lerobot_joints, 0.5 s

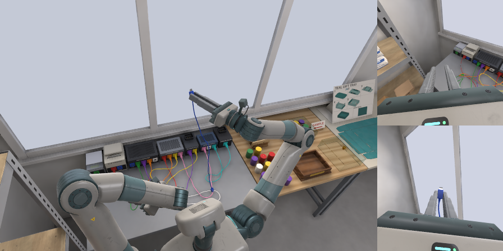R joints 146 57 -76 125 -107 64 -100, 469 -184 752, 91 41 8, 42 -87 -26, 17. L joints 154 13 -95 142 -64 102 -28, 366 153 403, 64 51 -57, 62 -79 0, 30. Torso joints 635. Base. Camera -183 212 1348, 61 -35 -71, -47 -88 3
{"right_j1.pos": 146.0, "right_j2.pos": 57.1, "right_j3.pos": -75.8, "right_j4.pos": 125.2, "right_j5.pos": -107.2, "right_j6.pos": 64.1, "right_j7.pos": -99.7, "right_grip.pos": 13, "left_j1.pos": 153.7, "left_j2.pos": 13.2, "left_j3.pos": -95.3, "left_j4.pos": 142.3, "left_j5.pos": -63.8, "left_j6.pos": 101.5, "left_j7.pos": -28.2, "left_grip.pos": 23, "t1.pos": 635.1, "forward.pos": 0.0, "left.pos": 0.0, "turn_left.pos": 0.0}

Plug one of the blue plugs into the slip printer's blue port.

{"right_j1.pos": 147.8, "right_j2.pos": 44.2, "right_j3.pos": -74.9, "right_j4.pos": 108.7, "right_j5.pos": -112.5, "right_j6.pos": 57.2, "right_j7.pos": -108.0, "right_grip.pos": 0, "left_j1.pos": 153.8, "left_j2.pos": 13.2, "left_j3.pos": -95.2, "left_j4.pos": 142.3, "left_j5.pos": -63.7, "left_j6.pos": 101.5, "left_j7.pos": -28.2, "left_grip.pos": 23, "t1.pos": 634.5, "forward.pos": 0.1, "left.pos": 0.0, "turn_left.pos": 0.0}
